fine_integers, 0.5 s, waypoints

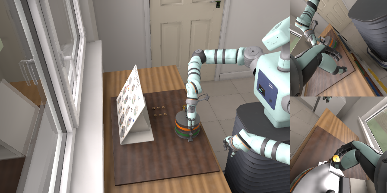R 463 -25 929, 0 -1 -100, 40 92 -1, 19, tips 13 24 104, 20 55 105, 5 56 105. L 350 218 966, 0 0 -100, -9 100 0, 30, tips 13 -18 105, 20 -60 105, 5 -61 105. Base. Camera 817 1013 1954, -8 -79 -61, -99 14 -4
46258,-2468,92875,-6384,-30755,214,1889,1259,2388,10407,2019,5492,10487,519,5582,10499,35041,21757,96554,-1405,31371,-64,2984,1293,-1820,10489,1981,-6029,10518,499,-6099,10549,0,0,0

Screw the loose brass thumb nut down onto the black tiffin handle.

46319,-2453,92935,-21400,-23037,109,403,1375,3164,10216,1985,5156,10397,503,5231,10375,35065,21774,96539,-1406,31369,-49,2976,1282,-1832,10489,1978,-6034,10515,497,-6100,10549,-6,-5,-4
